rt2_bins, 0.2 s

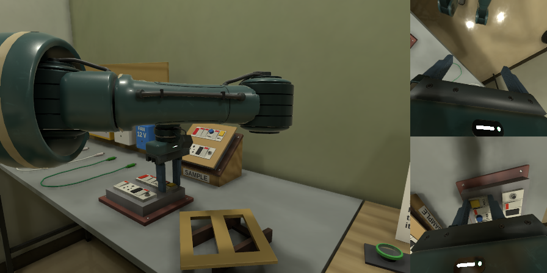R 344 -346 834, 0 0 -100, -76 64 0, 41. L 296 148 1029, 0 0 -100, 0 100 0, 110. Base. Camera -327 -431 1116, 97 -1 -22, -1 -100 0

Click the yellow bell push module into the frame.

0 128 128 128 128 128 128 125 128 128 128 128 128 128 0 128 128 128
